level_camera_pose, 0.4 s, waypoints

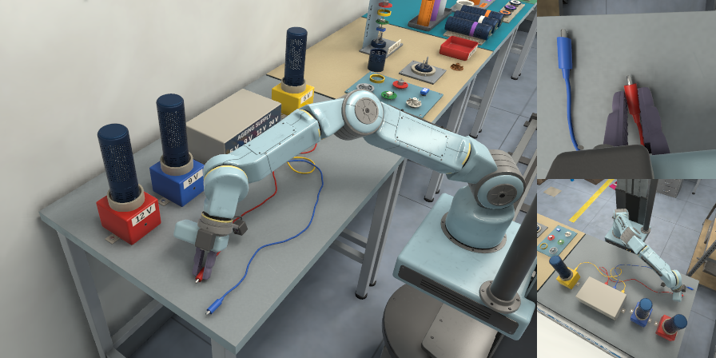R -107 758 642, -21 86 -47, -92 0 40, 12. Camera 773, 2 63 78, 100 -3 0
R473689411479586453408500540012

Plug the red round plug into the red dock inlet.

R473689411479586453409500540000
